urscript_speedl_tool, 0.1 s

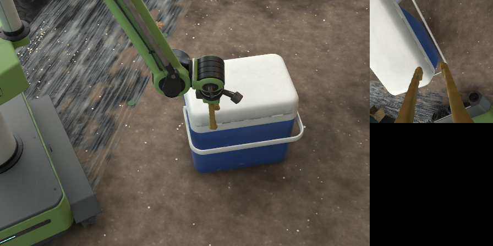R 40 1158 1004, 5 97 25, -16 26 -95, 50. Camera 1540, -3 76 65, 100 4 0

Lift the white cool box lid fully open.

speedl(in_tool([0.013, -0.196, -0.034, -0.09, 0.04, 0.72]), a=5)
rq_move(94)
